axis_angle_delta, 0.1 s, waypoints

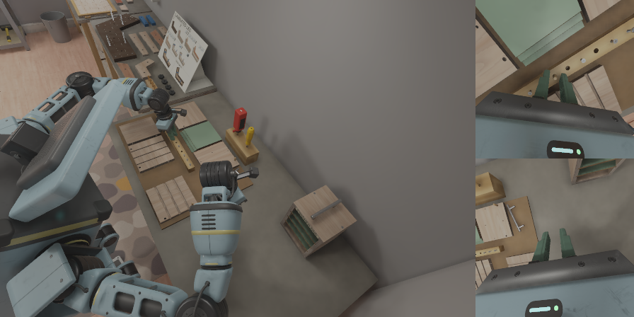R 547 -324 242, 40 -6 -92, -16 -99 0, 20. L 597 169 57, 12 -17 -98, -81 -59 0, 20. Base. Camera 243 -559 944, 46 40 -79, 75 -65 11

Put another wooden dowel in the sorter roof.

right position: 0.0 0.0 0.0; rotation: 0.13 -0.62 0.77 0.1
left position: 0.0 0.0 -0.2
base: 0.0 0.0 0.0
